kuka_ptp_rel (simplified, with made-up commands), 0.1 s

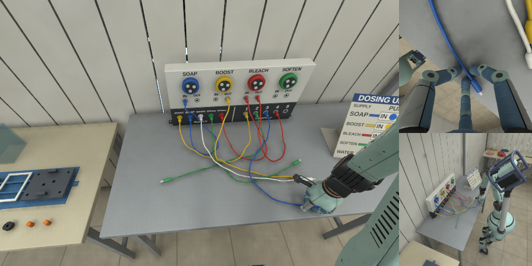R joints 40 21 137 19 16 13, 237 -215 15, 1 -1 -100, 32 -95 1, 18, tips 0 -16 146, 15 8 147, -15 9 146. Torso joints 278. Base. Head -6 49. Camera 50 202 676, 66 -7 -75, -10 -99 0

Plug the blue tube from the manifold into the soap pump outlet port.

PTP_REL {A1 0.09, A2 0.02, A3 -0.02, A4 0.03, A5 0.01, A6 -0.12}
GRIP(10.2)
SET_thumb({thumb_x 0.0, thumb_y 2.0, thumb_z -0.1})
SET_index({index_x -1.1, index_y -0.5, index_z 0.0})
SET_middle({middle_x 1.1, middle_y -1.0, middle_z 0.0})
